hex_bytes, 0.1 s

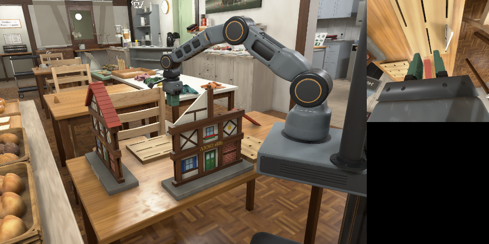R -60 313 1163, 0 100 -1, -54 1 84, 26. Base. Camera 521, -1 33 94, 100 4 0

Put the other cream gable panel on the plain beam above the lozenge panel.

7BA9018C7800800800B7F800800800
